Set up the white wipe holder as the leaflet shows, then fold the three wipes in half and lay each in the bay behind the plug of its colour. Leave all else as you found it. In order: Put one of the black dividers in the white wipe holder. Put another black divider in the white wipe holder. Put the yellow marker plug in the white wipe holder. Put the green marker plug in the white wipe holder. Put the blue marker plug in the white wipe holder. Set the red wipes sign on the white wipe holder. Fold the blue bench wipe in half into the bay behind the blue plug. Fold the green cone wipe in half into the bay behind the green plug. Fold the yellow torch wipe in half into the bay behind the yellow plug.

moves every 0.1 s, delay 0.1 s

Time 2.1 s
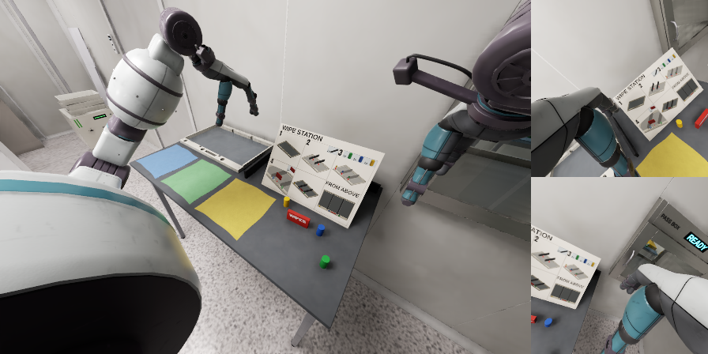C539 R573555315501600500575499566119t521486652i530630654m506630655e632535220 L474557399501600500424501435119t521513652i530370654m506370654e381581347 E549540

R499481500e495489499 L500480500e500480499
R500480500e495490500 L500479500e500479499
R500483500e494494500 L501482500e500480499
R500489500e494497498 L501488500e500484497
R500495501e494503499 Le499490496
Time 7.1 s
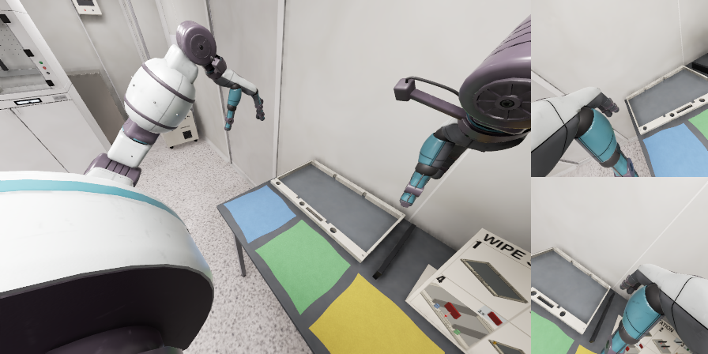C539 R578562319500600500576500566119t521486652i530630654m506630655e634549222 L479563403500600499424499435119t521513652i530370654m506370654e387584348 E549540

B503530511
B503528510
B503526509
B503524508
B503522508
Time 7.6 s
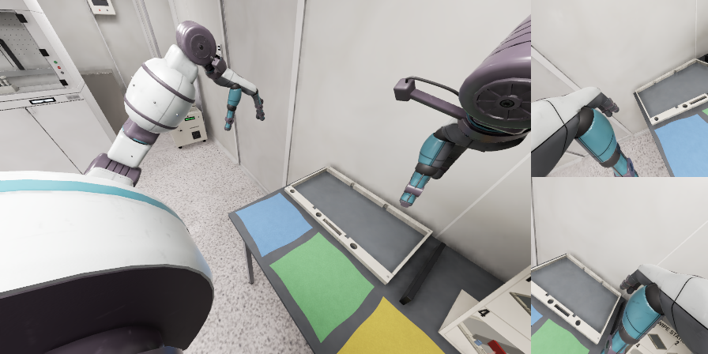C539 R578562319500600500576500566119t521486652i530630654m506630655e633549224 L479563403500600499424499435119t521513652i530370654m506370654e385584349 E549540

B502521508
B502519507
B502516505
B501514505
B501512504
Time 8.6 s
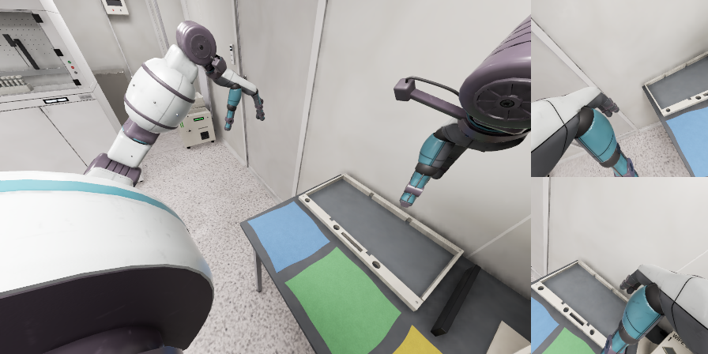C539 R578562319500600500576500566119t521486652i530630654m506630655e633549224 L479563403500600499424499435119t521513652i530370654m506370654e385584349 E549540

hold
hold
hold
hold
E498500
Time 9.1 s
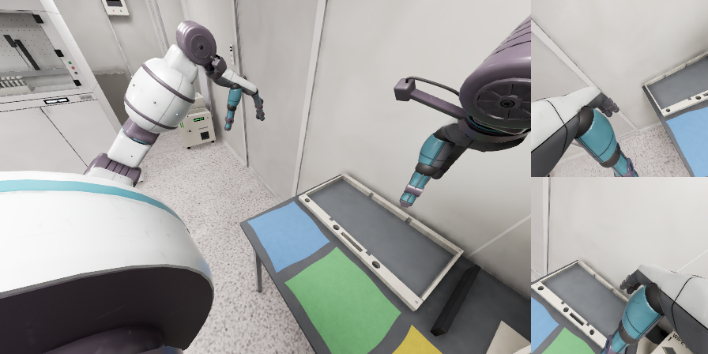C539 R578562319500600500576500566119t521486652i530630654m506630655e632549224 L479563403500600499424499435119t521513652i530370654m506370654e385584349 E549540

E484503
E458508
E424514
E393519
E369523
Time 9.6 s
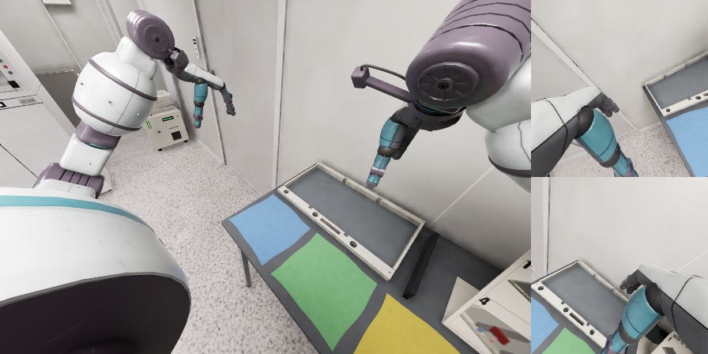C542 R551561338500600500556500583119t521486652i530630654m506630655e629548260 L434562393500600499444499417119t521513652i530370654m506370654e357583316 E534543

E357526
E357526
E370524
E395519
E429513
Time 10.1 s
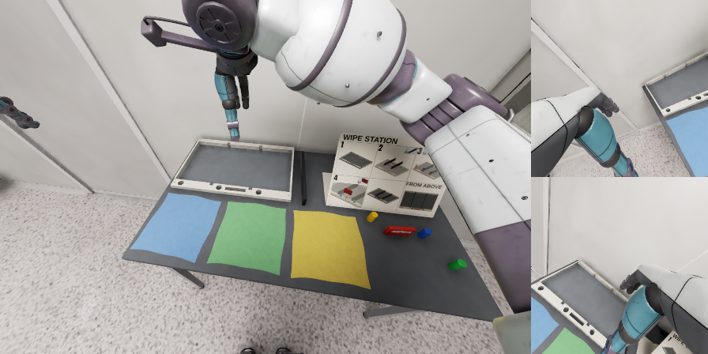C549 R472558349500600500492500600119t521486652i530630654m506630655e581546337 L346559320500600499508499400119t521513652i530370654m506370654e333580211 E496550

hold
hold
hold
hold
hold
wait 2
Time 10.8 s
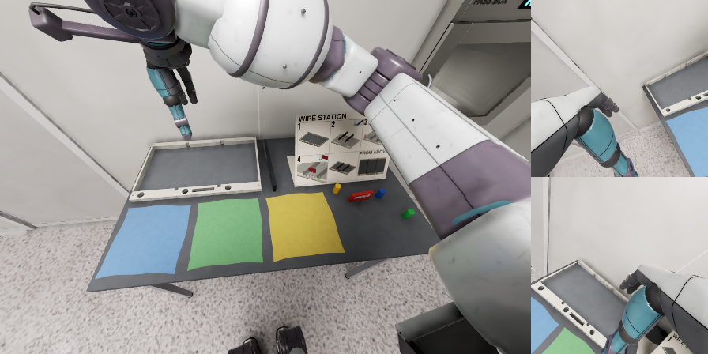C551 R450557343500600500474500596119t521486652i531629654m506630655e560545351 L332559291500600499526499403119t521513652i530370654m506370654e339580182 E485552

hold
Ri501500500
Ri502500500m502500500
Ri503500500m503500500
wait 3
Ri501500500
hold
R503504502500498500500t500503501i501494501m500497500e507497499
R507510505501494499500t500506501i500490501m500493500e521497499
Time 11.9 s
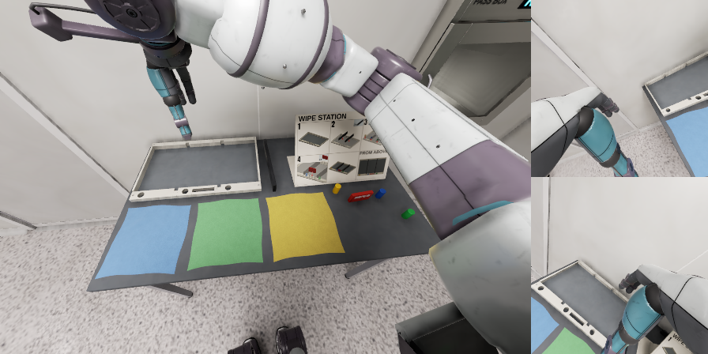C551 R451558343500600500473500596119t521487652i534628654m509630654e561545351 L332559291500600499526499403119t521513652i530370654m506370654e340580182 E485552

R513518509501490499500t500510501i500488500m500490500e532506497
R519527513501486499500t500511501i500489500m500489500
R523535517502484500500t500511500i500490500m500489500
R526540519502483500500t500511500i500490500m500489500
R528542518502482500500t500511500i500489500m500489500
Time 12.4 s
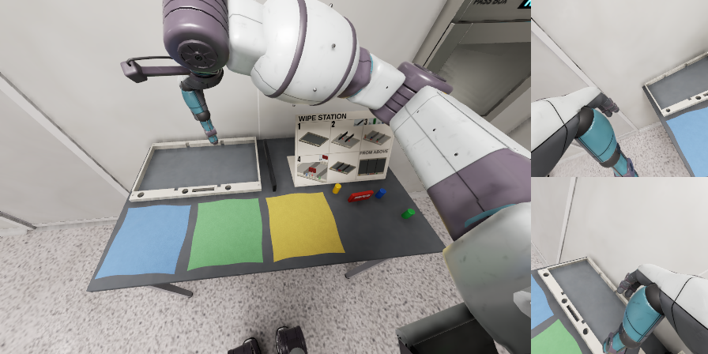C551 R461574350502600503449498586088t522503653i534610655m509614654e583554346 L332558291500600500526500403119t521513652i530370654m506370654e339580182 E485552

R529542517503481501500t500511500i500489500m500489500e558523476
R530541515502481501500t500511500i500489500m500489500e557519473
R531539514502482501500t500510500i500489500m500488500e553516472
R531538513502482501500t500509500i500489500m500488500e549513471
R531538513502482500500t500509500i500489500m500488500e545510471
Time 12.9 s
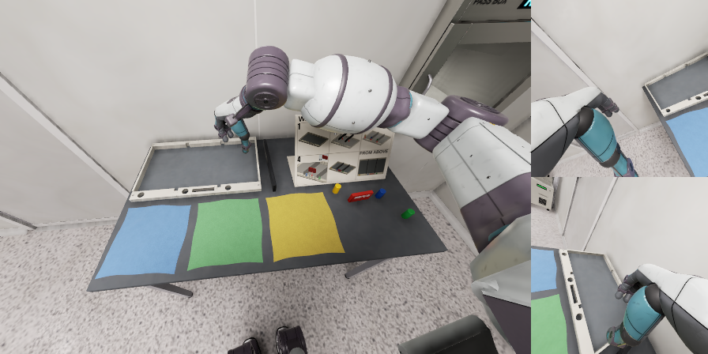C551 R476595359500600508422495563055t522518653i534593655m509596655e611563332 L332559291501600500526500403119t521513652i530370654m506370654e339580182 E485552

R530537515502482500500t500509500i500495500m501490500e538506473
R529539517503482499500t500510500i500496500m501495500
R526537519504482498500t500501500i500498500
R523534520504482498500t501512497i499491498m499493498
R521530518503482498500t500501500i500499500m500499500
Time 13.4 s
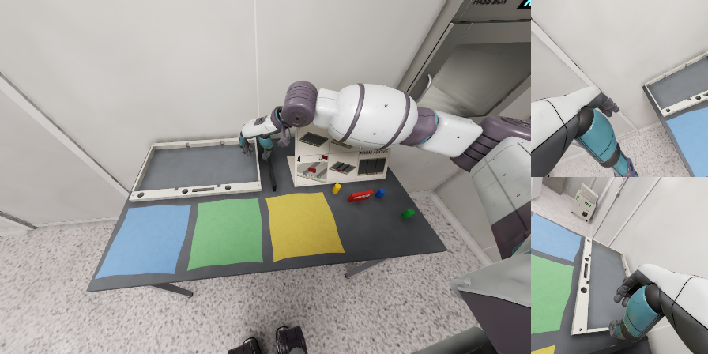C551 R491615368498599514406494532036t522528653i534584654m509586654e626566321 L332559291500600500526500403119t521513652i530370654m506370654e339580182 E485552

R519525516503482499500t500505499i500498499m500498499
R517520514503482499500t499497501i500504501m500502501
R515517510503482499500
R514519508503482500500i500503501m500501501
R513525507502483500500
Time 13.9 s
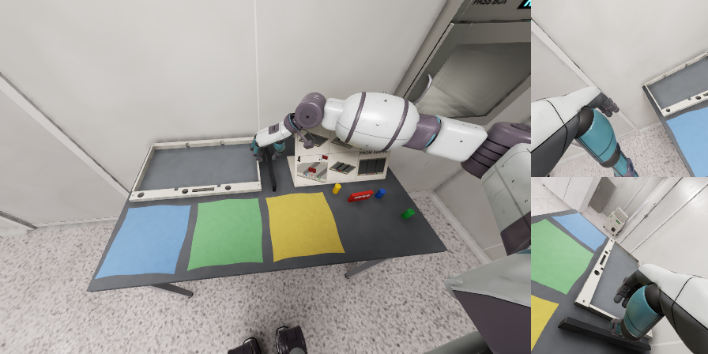C551 R500627375494598519400494498034t521530653i533585655m509585654e630567318 L332559291500600500526499403119t521513652i530370654m506370654e339580182 E485552

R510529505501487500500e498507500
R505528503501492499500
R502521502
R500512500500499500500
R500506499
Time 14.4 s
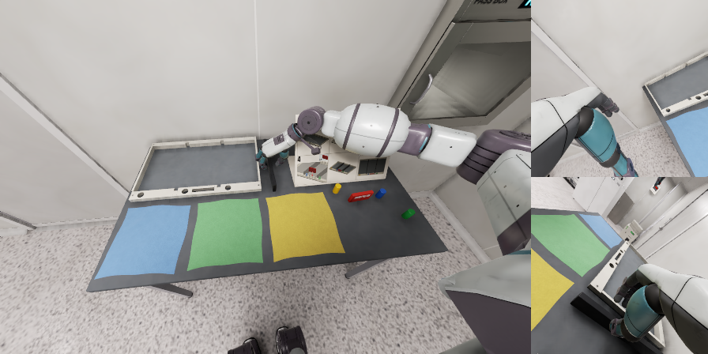C551 R502639377491598519401494484035t521530653i533586655m509585655e629571317 L332558290500600499526499403119t521513652i530370654m506370654e339579182 E485552

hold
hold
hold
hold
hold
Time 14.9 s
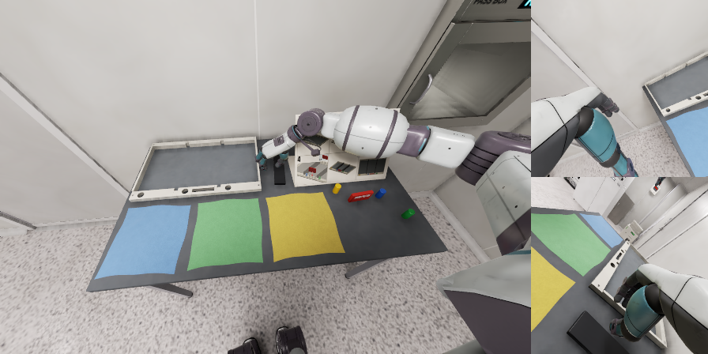C551 R502639377491598519401494484035t521530653i533586655m509585655e629571317 L332558290500600499526499403119t521513652i530370654m506370654e339580182 E485552

hold
hold
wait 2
R500494499t500497500i500503500m500503500 L509501506500503500500t500497501i500503501m500503500
R500487496499500502500t500496500i500505500m500505500 L519503513500507500500t500494501i500506501m500507500
R500480489498500505500t500496500 L528509520501510500500t500491501i500509501m500510500
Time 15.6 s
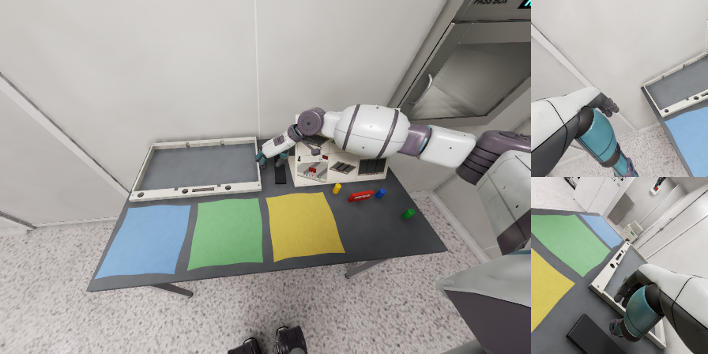C551 R502636376490598518401493485039t521528653i533588655m509588655e630570317 L336559293500600499521499402117t522511653i530373655m506373654e339578183 E485552

R500476480497500508500 L534515524501512500500t500489500i500510500m500511500
R498472472495499511500 L538519526501513500500t500489500i500510500m500511500
R495470466493499514500 L541521528501514500500t500489500i500510500m500511500
R492470463493500515500e519496481 L541522529502514499500t500489500i500511500m500511500
R491470463493500515500e518495481 L541522529502514499500t500489500i500511500m500511500
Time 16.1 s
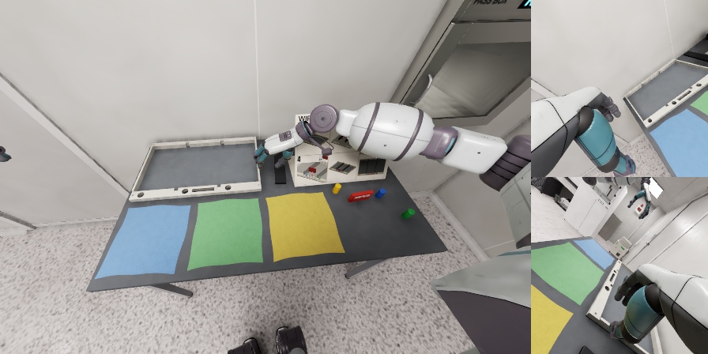C551 R499621360470595509405471486044t521526653i533591655m509590655e639568308 L356569308500600500497500400084t522494653i530390655m506390654e336573186 E485552

R493470464493499515500e517497480 L540522529501514499500t500489500i500511500m500511500e495490517
R495471464493499515500e517499479 L539520528501513500500t500495500i500502500m500502500e496498524
R499471465493499515500e518499478 L540520529501513499500t500501500i500499500m500501500e500513533
R501470466493499514500 L541520529501513499500t499500500i500501500m500502500e505525540
R501473470494499513500 L541519529501512500500t500497500m500502500e509531543
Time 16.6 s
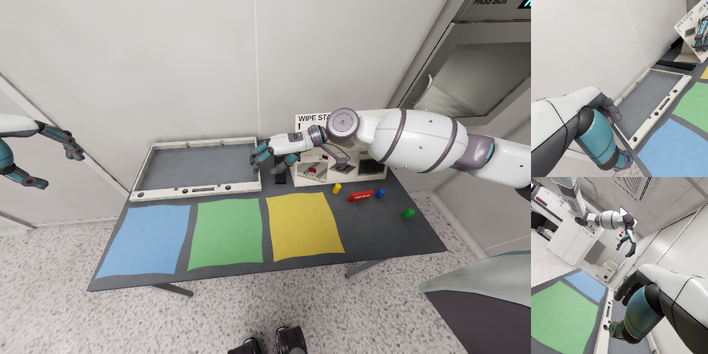C551 R497606342448586499415449489044t521526653i533591655m509590655e646567299 L376580321500600501475501403069t522487653i530397655m506397654e335571197 E485552

R500479475495498511500 L542519529501512501500t501481498i500512499m500506499
R500486483497498508500 L542519530501512501500t500499500i500501500m500501500
R500491489498499505500 L542518531501512500500t500502500i501500500m500501500
R500496495 L542519530501512500500i500496500
R500499499499500501500 L542518530501512501500t500503500
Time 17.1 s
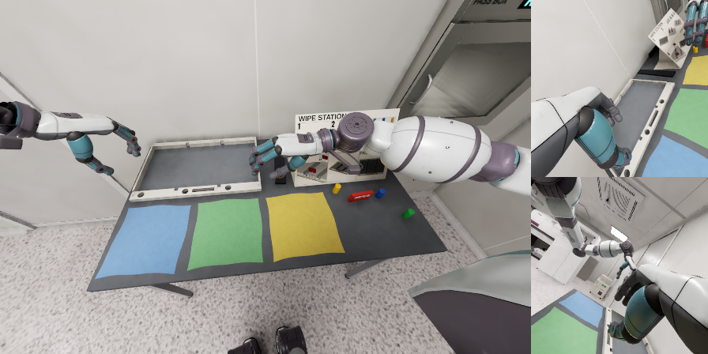C551 R497597331437577493423436491044t521526653i533591655m509590655e652566291 L401591339499600502451501413061t521483653i530401655m506401654e344590227 E485552

L542518530501512501500
R500500500 L541519530500512501500
L541520529500513501500
L541519529501513501500
L541520530501512500500
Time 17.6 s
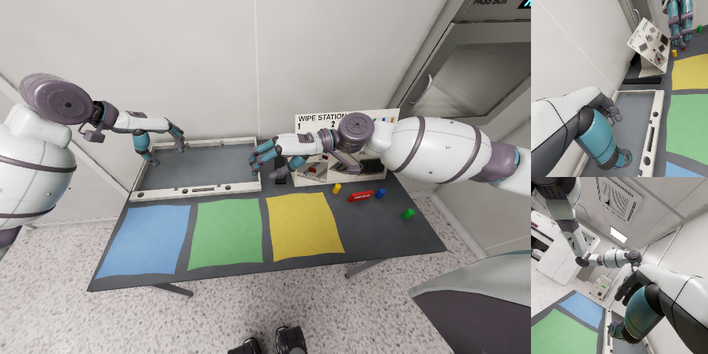C551 R497597331436577493424436492044t521526653i533591655m509590655e652566291 L423602355497600502432500427062t521483653i530401654m506401654e357598250 E485552

L540520530501512500500
L540520530501513500500
L540521530501513500500
L540521530501513500500
L540521530501513500500
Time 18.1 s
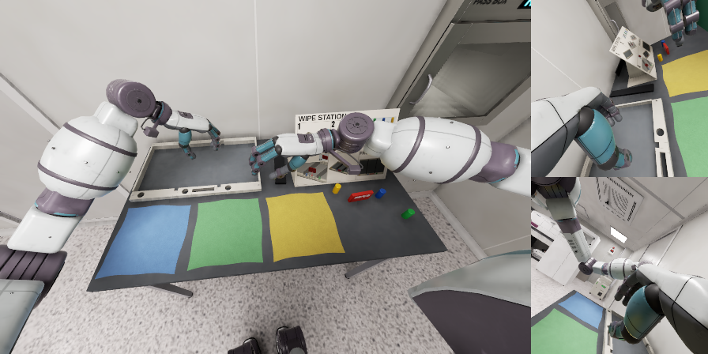C551 R497597331436577493424436492044t521526653i533591655m509590655e652566291 L446614372498600503416500445062t521483653i530401654m506401654e373603270 E485552

L540520530501512500500
L541520530501512500500
L541519530501512500500
L541520529501512501500
L541519530502511501500
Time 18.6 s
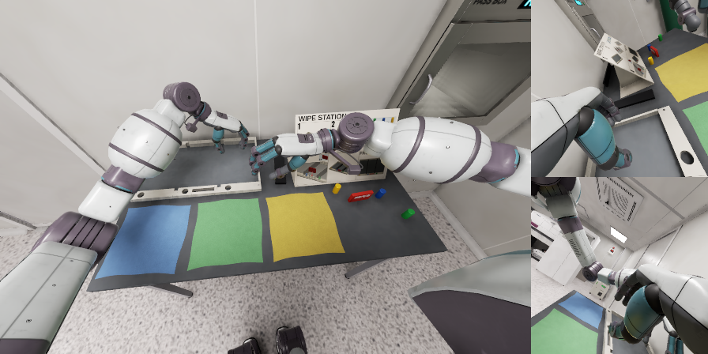C551 R497597331436577493424436492044t521526653i533591655m509590655e652566291 L468625388498600503406499466062t521483653i530401654m506401654e393603288 E485552

L541518530502510500500
L542517530501510500500
L542517530501510500500
L543516530502509500500
L543516529502508500500
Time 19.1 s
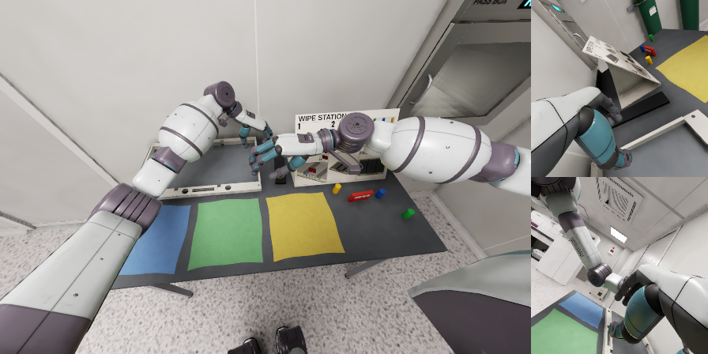C551 R497597331436577493424436492044t521526653i533591655m509590655e652566291 L491635405499600505401499485062t521483653i530401654m506401654e418597303 E485552

L542515528502507500500
L541516527502507500500e547471524
L535516523501506500500e539465521
L526513518501504500500e533469517
L515511511e522481509
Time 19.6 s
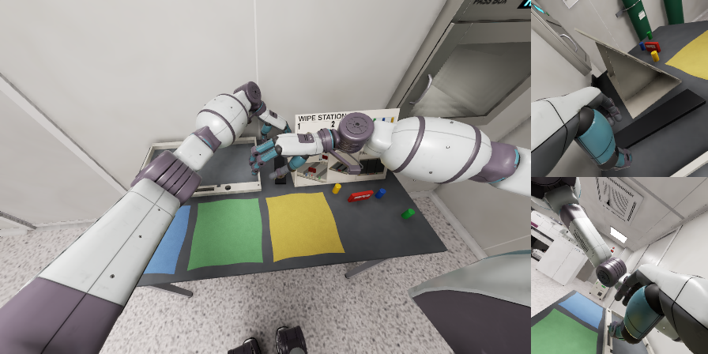C551 R497596331436577493424436492044t521526653i533591655m509590655e651566291 L511643417499600506400499498062t521483653i530401654m506401654e443582315 E485552

L506507506e511490504
L501503503501500499500e503496501
L500501501
hold
hold
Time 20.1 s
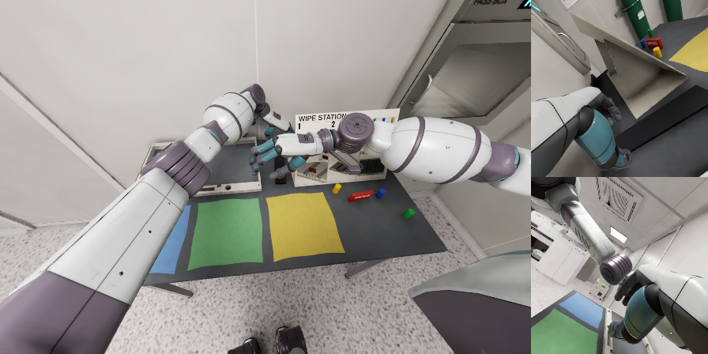C551 R497596331436577493424436492044t521526653i533591655m509590655e652566291 L513645419500600507400500498062t521483653i530401654m506401654e446579317 E485552

hold
hold
L499508500
L498515501501500501500e500499500
L499518500e500497501
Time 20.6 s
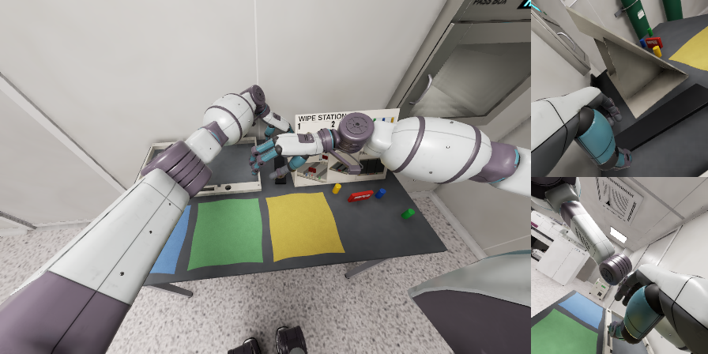C551 R497596331436577493424436492044t521526653i533591655m509590655e652566291 L513648419500600507400500498062t521483653i530401654m506401654e447579317 E485552

L499514501e502496501
L500512500e503498501
L500508499e502499500
L500503500e501499500
hold
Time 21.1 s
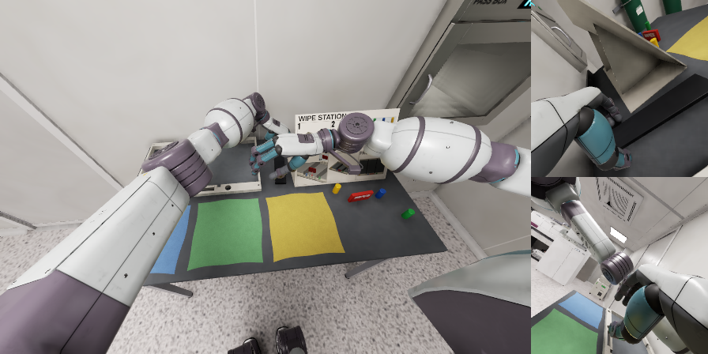C551 R497596331436577493424436492044t521526653i533591655m509590655e652566291 L512653420499600508400499498062t521483653i530401654m506401654e448578317 E485552

hold
L500500500
hold
L500503500500500499500
L500504500499500499500
L500505500e504497501
